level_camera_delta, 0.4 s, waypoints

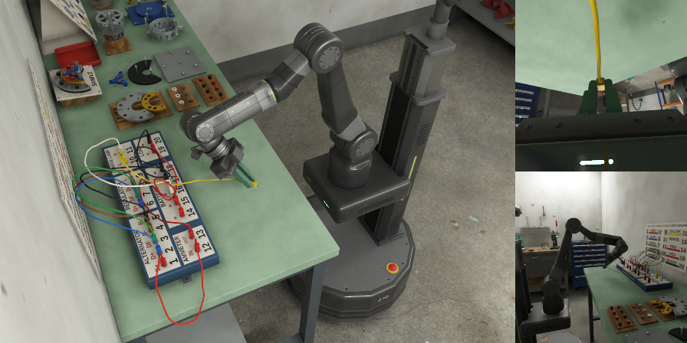R -37 1070 939, 61 76 -21, 29 2 96, 11. Base. Camera 1146, -1 74 67, 100 1 0

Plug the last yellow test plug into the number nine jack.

R405399500498481553489 B500500500
